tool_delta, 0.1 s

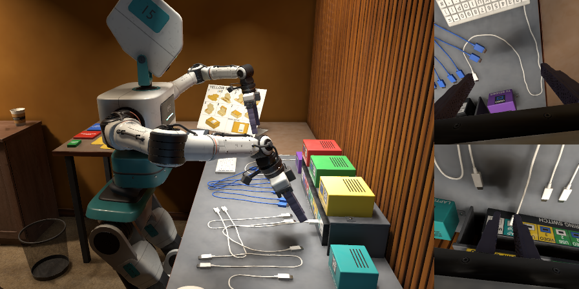R 247 554 910, 51 86 -1, 2 0 100, 25. L 173 452 1518, 20 98 -4, 19 0 98, 128. Base. Camera 634, -1 33 94, 100 2 0

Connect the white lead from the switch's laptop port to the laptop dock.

R524459489494501490500 L500500500500500500500 B500500500
